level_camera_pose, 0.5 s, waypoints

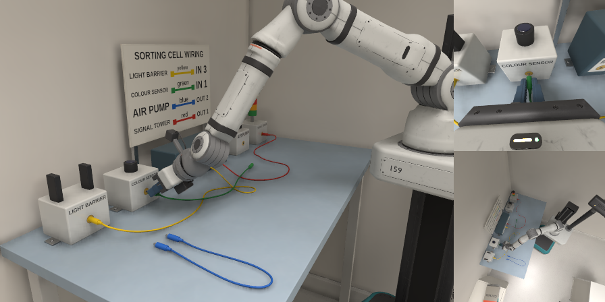R -191 357 833, -68 62 40, 50 0 86, 11. Base. Camera 406, 0 29 96, 100 1 0
R452589458432562540550500586011 B500500500

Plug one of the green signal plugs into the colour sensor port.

R448589461432562539550500586000
